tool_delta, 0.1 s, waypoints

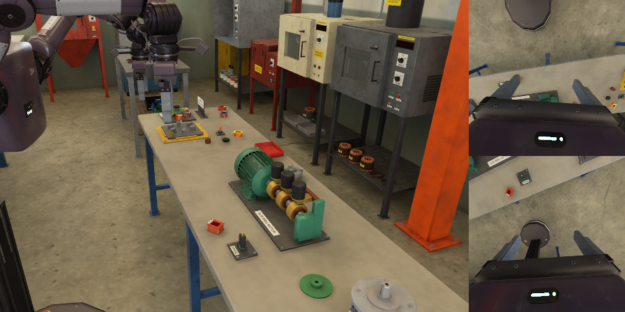R -157 290 902, 0 100 0, 12 0 -99, 110. L -329 382 1386, 0 100 0, -12 0 99, 110. Base. Camera 850, 0 42 91, 100 -1 0

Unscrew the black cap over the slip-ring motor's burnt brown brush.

R501499500 L500501500 B581474529
